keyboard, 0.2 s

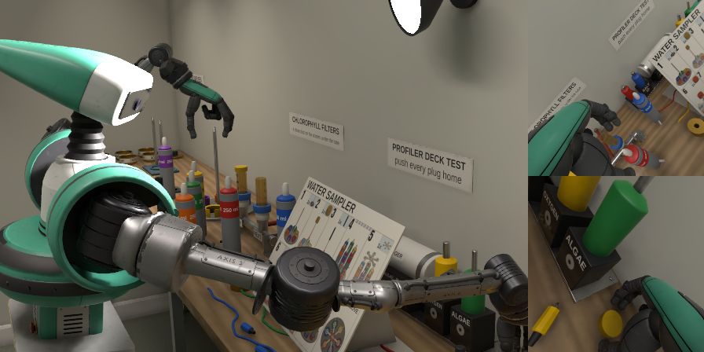R 414 605 1048, 1 100 -1, 59 0 81, 52, tips 15 13 124, 24 80 125, 6 81 125, -10 40 66, -22 39 60. L -147 269 1615, 0 100 0, -100 0 -7, 62, tips 16 -8 124, 24 -86 126, 6 -86 126, -10 -40 66, -21 -39 60. Base. Camera 623, -1 23 97, 100 4 0

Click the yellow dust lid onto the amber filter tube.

R> f1
